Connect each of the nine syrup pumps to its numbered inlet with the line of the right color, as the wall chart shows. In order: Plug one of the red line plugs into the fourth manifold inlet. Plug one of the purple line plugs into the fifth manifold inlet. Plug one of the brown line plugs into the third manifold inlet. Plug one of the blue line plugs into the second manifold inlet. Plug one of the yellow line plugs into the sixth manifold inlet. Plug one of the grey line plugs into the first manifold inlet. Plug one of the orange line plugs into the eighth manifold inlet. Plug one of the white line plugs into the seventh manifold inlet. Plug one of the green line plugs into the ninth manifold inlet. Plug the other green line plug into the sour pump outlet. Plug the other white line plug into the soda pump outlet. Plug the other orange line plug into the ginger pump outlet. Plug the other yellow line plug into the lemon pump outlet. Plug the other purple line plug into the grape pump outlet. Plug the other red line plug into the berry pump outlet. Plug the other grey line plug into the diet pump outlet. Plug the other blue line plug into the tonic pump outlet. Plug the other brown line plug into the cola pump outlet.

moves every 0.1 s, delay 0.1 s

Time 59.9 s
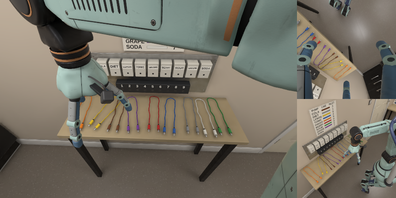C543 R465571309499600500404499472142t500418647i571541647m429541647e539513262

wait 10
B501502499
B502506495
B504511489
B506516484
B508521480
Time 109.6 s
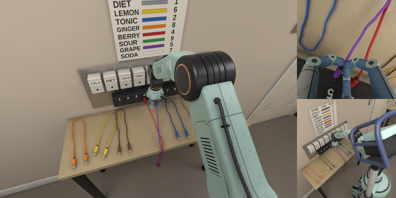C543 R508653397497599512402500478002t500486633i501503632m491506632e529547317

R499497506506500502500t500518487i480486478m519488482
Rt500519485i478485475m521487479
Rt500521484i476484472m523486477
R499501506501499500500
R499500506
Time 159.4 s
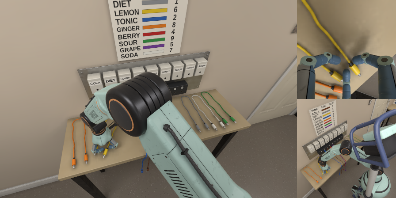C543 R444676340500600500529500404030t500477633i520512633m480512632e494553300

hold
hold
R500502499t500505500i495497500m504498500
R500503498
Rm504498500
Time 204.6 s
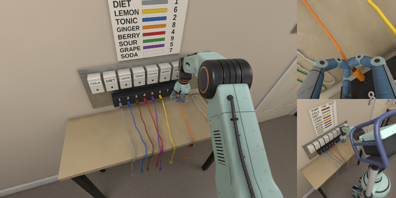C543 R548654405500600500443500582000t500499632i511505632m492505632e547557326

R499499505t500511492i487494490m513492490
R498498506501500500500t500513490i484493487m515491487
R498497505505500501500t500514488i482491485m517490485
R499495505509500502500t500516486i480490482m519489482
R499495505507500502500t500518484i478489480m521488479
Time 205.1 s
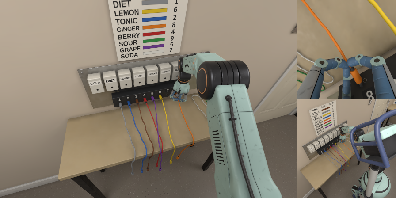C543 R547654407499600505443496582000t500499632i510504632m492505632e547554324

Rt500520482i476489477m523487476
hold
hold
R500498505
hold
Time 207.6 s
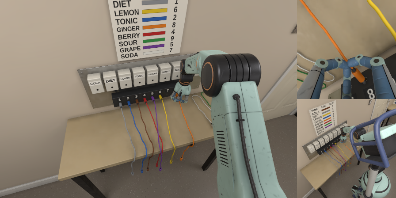C543 R549654403499600506443494582000t500500632i510505631m493506631e547550321

R504502487495500499500t500511492i486493490m513491489
R501501495t500509493i488494492m511492491
hold
Rt500510492
hold
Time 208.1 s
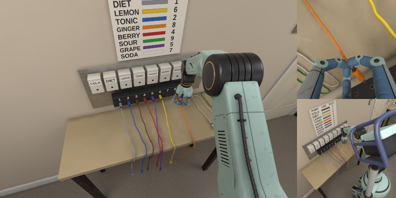C543 R550654398500600500443500582000t500499633i510504632m492506632e547550321

hold
R497500507500498500500
R495500514501497500500
R495501516501498500500
R497501513
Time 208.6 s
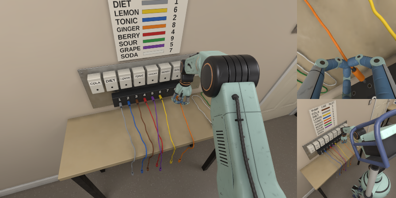C543 R549654402500600501441499580000t500499633i510504632m492506632e547554323

R499502510
R500502507
R500502506
R499500506t500511491i486494489m513491489
R499500506t500513489i484493487m516490487
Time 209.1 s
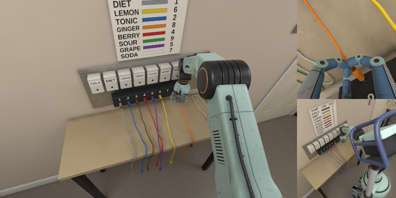C543 R548655406500600501440499580000t500499633i510504632m492505632e547558326

R498499505t500515487i481491484m518489484
R498497503t500517485i479490481m520488481
R498495503501500500500t500518483i477489478m522487478
R499495503502500501500t500520481i476488476m523486475
R499496503504500501500
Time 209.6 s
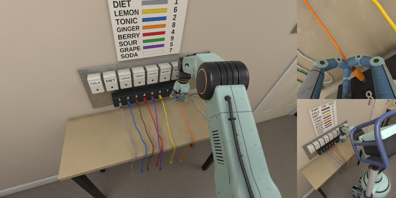C543 R547654407500600502440498580000t500499633i510504632m493505632e547557326

R499498503505500502500
R499498503506500502500
hold
hold
R499499502501500500500
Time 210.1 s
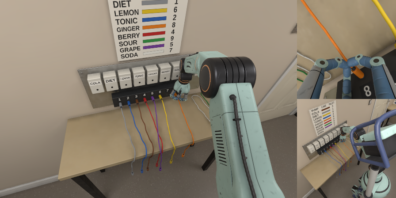C543 R547653408498600509440491580000t500499632i510504632m493506632e547554324

hold
hold
hold
hold
R500500503505500502500
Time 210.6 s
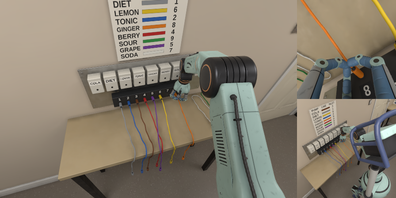C543 R547653408498599510440491579000t500499632i510504632m493506632e547553323

R499500504509500503500
R498500504511501503500
R498500504512500503500
R498500505512500504500
R498500506512500504500
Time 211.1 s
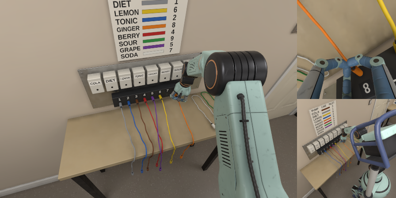C543 R547654409493596526441475576000t500499632i510504632m493506632e548546319

R498500506512500503500
R498500506511501503500
R499499508507501502500
R499499509
R498499510
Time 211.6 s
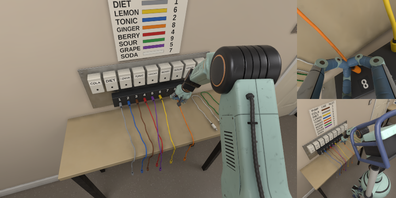C543 R547653411488590542442460571000t500499632i510504632m493506632e549544317

R497500508
hold
R498499507
Rt500520482
hold
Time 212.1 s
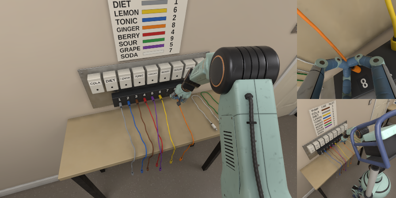C543 R546654412488590542442460571000t500499632i510503631m493505632e549544317

hold
hold
hold
hold
hold
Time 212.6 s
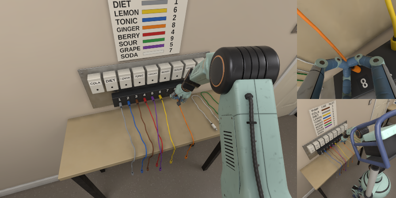C543 R546654412488590542442460571000t500499632i510503631m493505632e549544317

hold
hold
hold
hold
hold
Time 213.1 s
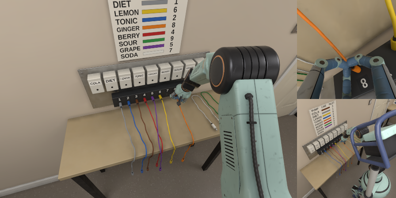C543 R546654412488590542442460571000t500499632i510503631m493505632e549544317

hold
R499499502t500517484i478490479m521487478
R501499498t500504493i488496490m510493489
R500500499t500487499i503504498m495502498
R500499500t500481502i509509501m488507501
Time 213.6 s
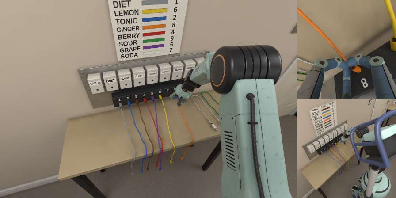C543 R547653410488590542443459571000t500497632i511502631m492504631e549543316

R501495496t500478503i510512502
R503489491499501500500t500484502i508512503
R506482486498505502500t500495499i507510502m496502501
R511477480496511504500t500501499i505507500
R519477475492519506500i501501499
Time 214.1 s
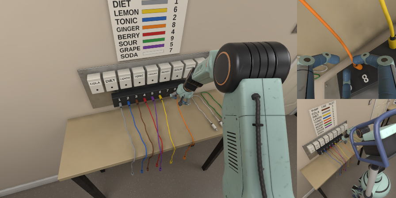C544 R549648406489591541447460575033t500475633i522515633m481511632e550537310

R526482475489526508500i498497499
R529486476487530508500i497496500
R530489477487531507500
R530492479488531506500i498498500
R531495480488531505500
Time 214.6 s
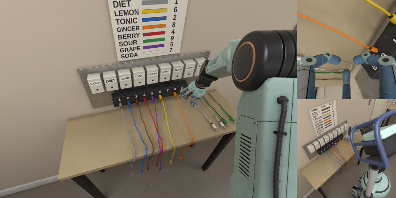C543 R563640393493596527497473596031t500477633i521512633m481511633e554532304

R531497481489531503500
R531499481489532502500
R529501482489532501500
R530502483490532501500
R530504483490532500500
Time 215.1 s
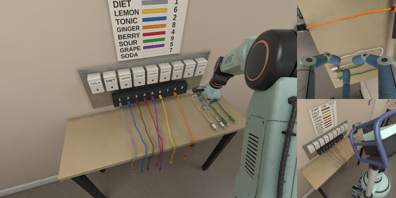C543 R580639382498599510554493584030t500477633i520511633m480511633e560532304

R530506484490532498500
R529510485491532497500
R527514486492530496500
R520516490494522497500
R513517493496513498500
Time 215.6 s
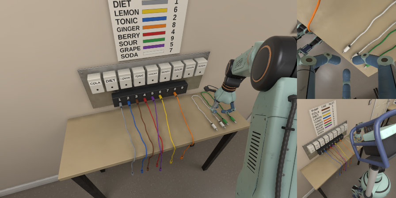C543 R595645373502600494591501541030t500477633i520511633m480511633e566537308

R507512497498506498500
hold
hold
hold
hold
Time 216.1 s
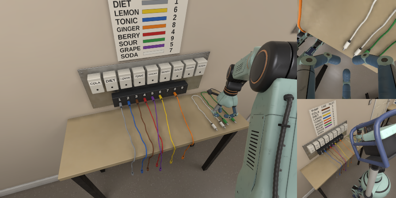C543 R598648372503600491594500533030t500477633i520511633m480511633e567539310

hold
R498507507502499501500
R496517514504499501500
R496529514505499502500
R497537510505498502500
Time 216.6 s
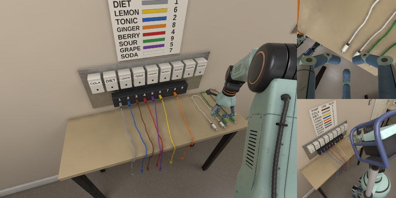C543 R597653376502600495594500535030t500477633i520511633m480511633e568543313

R499542505504498501500
R500541502503499501500
R500534501
R500525500
R500512500501500500500
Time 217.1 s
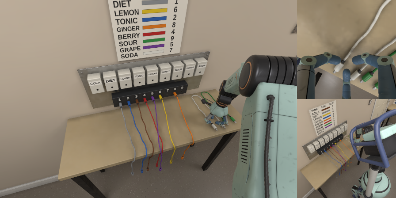C543 R596674378500600499593501537030t500477633i520511633m480511633e570553320

hold
hold
hold
R501502499
R501503499
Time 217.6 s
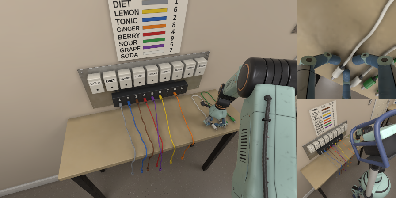C543 R596676378500600500593500537030t500477633i520511633m480511633e571553320

R501503499
R500504499
R500500500
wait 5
Rt500504500i496498500m504498500
hold
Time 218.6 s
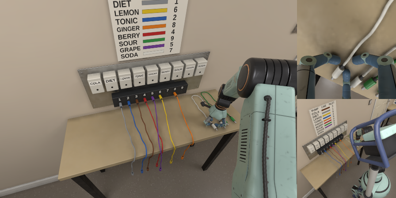C543 R597676378500600500593500537029t500477633i519511632m480511632e571553320

R500500499t500504500i496498500m504497500
Rt500504500i496498500m504497500
Ri496498500m504497500
Rt500504500i496497500m504498500
Rt500499500i496497500m501500500
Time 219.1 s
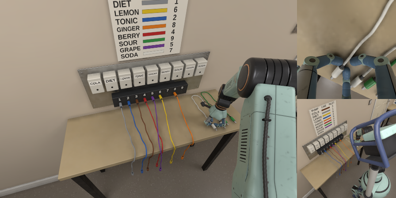C543 R597676377500600500593500537016t500483633i513508632m486508633e571553320

Ri496497500m499500500
Ri496498500
Ri496498500
Ri496498500
Ri496497500
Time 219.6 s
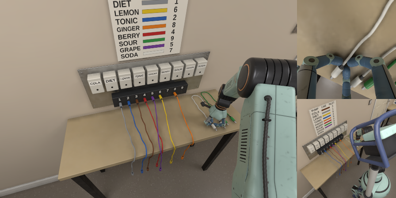C543 R597676378500600500593500537013t500482633i508505633m486508633e571553320

Ri495497500
Ri495497500
Ri495497500
Rt500504498i496498496m505498497
Rt500513493i487493487m515492489
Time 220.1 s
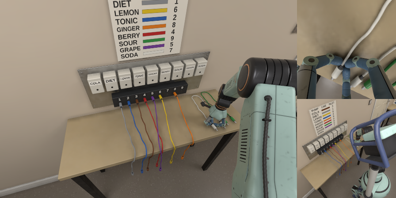C543 R597676378500600500593500537009t500481633i503501633m486508633e571553320

Rt500519487i480488476m522487480
Rt500519487i479487475m520488481
R500497500t500514491i482489482m516491487
R500492500t500510495i487492489m511493492
R500482500t500509495i488493490m509494493
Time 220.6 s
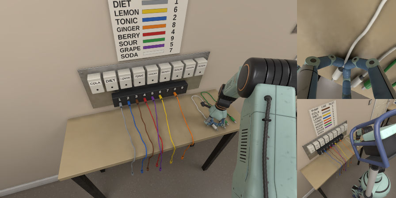C543 R597675377500600500593500537002t500486631i502502631m492506630e571552320

R500475500i487492489m510493492
R500482500t500510494
R500493500t500511494i486491488m511493491
Rt500511493i486491487
Rt500512493i485491487m512492490
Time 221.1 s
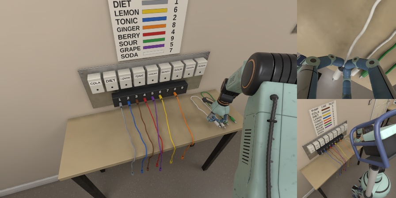C543 R597668377500600500593500537002t500486632i502502632m492506631e570548317

Ri484490485m513492489
Rt500512492m513491489
Rt500513491m514491488
Ri483489484
Rt500514491i483489483m515490487
Ri482489483
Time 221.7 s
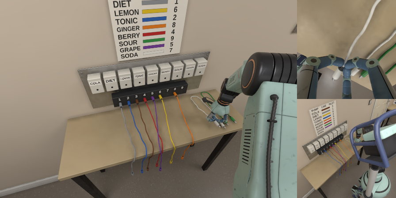C543 R597668378500600500593500537002t500486632i502502632m492506631e570548317

Rt500514490i482488482m515490486
Rt500515490i481488481m516490485
hold
Rt500516489i480488480m517489484
hold
Ri480487479m518489483
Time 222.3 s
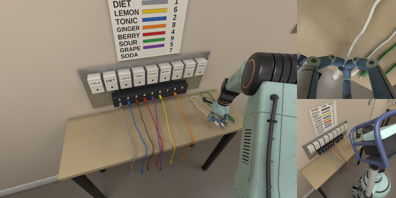C543 R597668378500600500593500537001t500487632i502502632m492506631e570548317

Rt500516488i479487478m518488482
Rt500517488
Ri478486477m519488481
Rt500517487i478486476
Rt500518487m520487480
Ri477486475
Rt500518486m521487479
R500497500t500519486i477485474m521487478
R499484498t500519485i476485473
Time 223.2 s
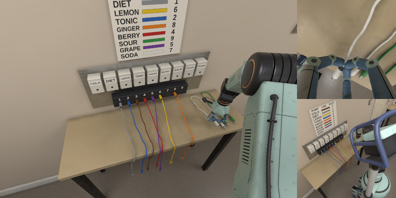C543 R597667377500600500593500537001t500487632i502502632m492506631e570548317

R499468497500498500500m522487477
R498451495500492500500
R497441494500485500500
R496436493500479501500
R496436494498476502500
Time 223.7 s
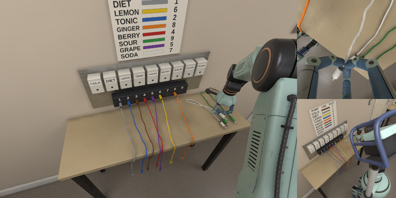C543 R595641375500600501584500555001t500487632i501502632m492506631e565534305

R497436494496473502500
R497437494495470503500
R497437495496468504500
R497436495496466505500
R497440494497466505500
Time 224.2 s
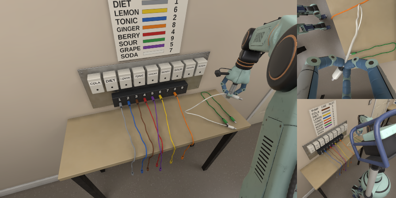C543 R593606371496600494541508591001t500487632i501502632m492505631e562527296

R497440494499465504500t500520485
R497442494504465502500
R497444494509465500500m522487477
R497444493511465499500
R497444493511465498500
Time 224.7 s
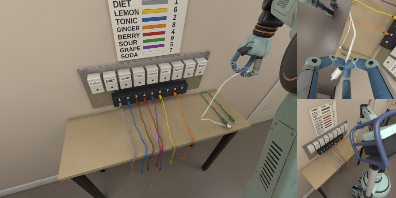C543 R592574368497600502476498597000t500488632i501502632m492505631e559521287

R497444493511466496500
R496445493511466495500
R494445492510465493500
R489447490509466492500
R475457483505466493500m523487477
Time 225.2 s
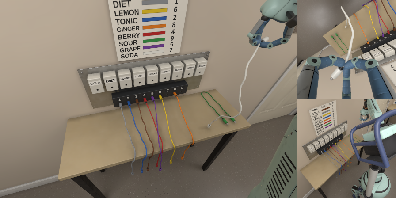C543 R588544364502598521421488561000t500487632i500501632m491505631e555517277

R461469476501466495500
R450483472497467496500
R447496471494468497500i477485473
R447509473493470498500
R448521475491472498500
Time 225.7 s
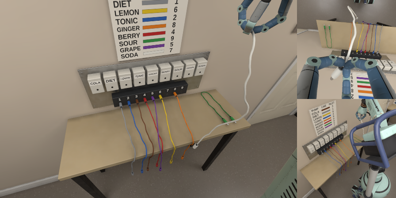C543 R562537350498599516400497505000t500487632i500501632m491505631e547512263

R458538482489475499500
R471551491488478499500
R484559500489485500500
R492564505491491501500t500520484
R497563508495497501500
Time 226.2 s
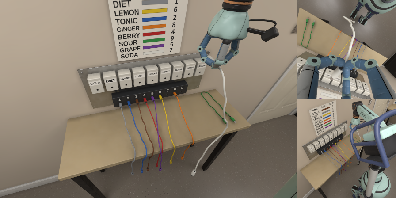C543 R548565345497600496404496471000t500487632i500501632m491505631e546512261

R498562509
R498562512501500500500
R497562516503500500500
R496561520505500500500
R495558523506500500500
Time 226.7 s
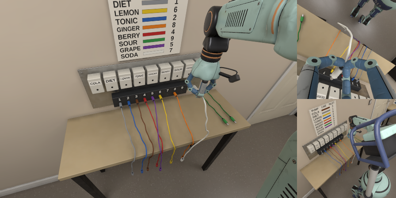C543 R546599353497600497405496470000t500487632i500501632m491505631e546514270

R493556527506500500500
R491554531507500500500
R490554535507500500500
R490553537506501500500
R489552538506501500500
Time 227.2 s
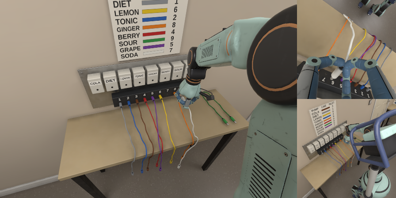C543 R542629371497600507405499470000t500487632i500501632m491505631e545523291

R489549538505500500500
R488548541504500501500
R488545543
R490532539
R492518530
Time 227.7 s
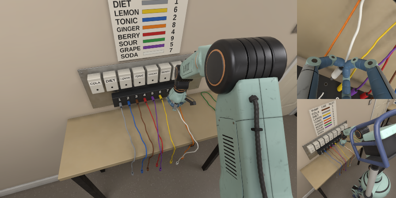C544 R536653391496599510405500470000t500487632i500501632m491505631e542541313

R495507517
hold
hold
hold
R500500501
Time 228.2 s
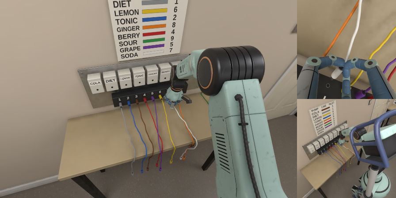C543 R535655396496599512405500470000t500487632i500501632m491505631e541544316

hold
R500499502500499499500
R498495507497497498500
R496493513495496498500
R496496514497497498500
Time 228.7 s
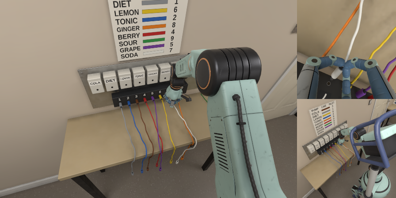C543 R534653399498600508406501466000t500487632i500501632m491505631e541547319

R497500512
R497502509
R497502507
R498502505
R498501504
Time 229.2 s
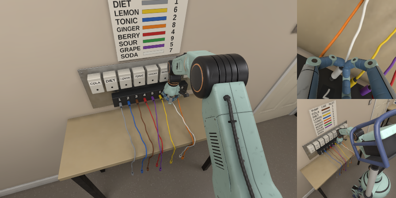C543 R532654403499600507406501465000t500487632i500501632m491505631e540551321

R498499504
R499498505501500501500
R499497505505500502500
R499496504507500502500
R500497502505500501500
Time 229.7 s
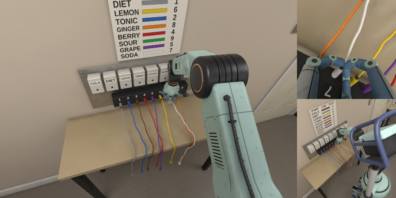C543 R532653405497599513406501466000t500487632i500501632m491505631e540550320

hold
R500499502
hold
hold
hold
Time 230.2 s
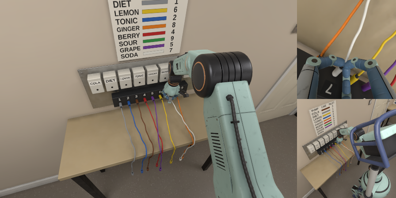C543 R532653405497599514406502466000t500487632i500501632m491505631e540549320

R499500503505500502500
R499500503509500503500
R499499504510500503500
R499500505510500503500
R499500505510500503500
